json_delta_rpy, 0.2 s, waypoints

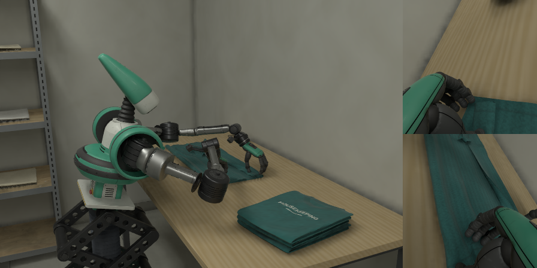R 477 -1 24, 1 2 -100, 64 77 3, 42, tips 15 18 124, 21 75 125, 4 75 125, -13 76 122, -28 78 109. L 691 2 26, 1 -2 -100, -64 76 -2, 42, tips 15 -18 125, 21 -75 126, 4 -76 126, -12 -75 122, -28 -78 109. Base. Camera -248 -1609 707, 37 89 -26, 92 -39 -2

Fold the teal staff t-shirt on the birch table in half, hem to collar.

{"right": {"position": {"x": 0.3, "y": 0.3, "z": -1.0}, "thumb": {"thumb_x": 0.4, "thumb_y": -0.6, "thumb_z": 0.0}, "middle": {"middle_x": 0.0, "middle_y": 0.1, "middle_z": 0.0}, "ring": {"ring_x": -0.1, "ring_y": -0.5, "ring_z": -0.3}, "little": {"little_x": 0.1, "little_y": 0.1, "little_z": 0.0}}, "left": {"position": {"x": 0.2, "y": 0.1, "z": -0.9}, "grip": 0.43, "thumb": {"thumb_x": -0.1, "thumb_y": -1.0, "thumb_z": 0.0}, "index": {"index_x": 0.0, "index_y": 0.2, "index_z": 0.0}, "middle": {"middle_x": -0.1, "middle_y": -0.6, "middle_z": -0.5}, "ring": {"ring_x": 0.0, "ring_y": -0.1, "ring_z": 0.0}}}
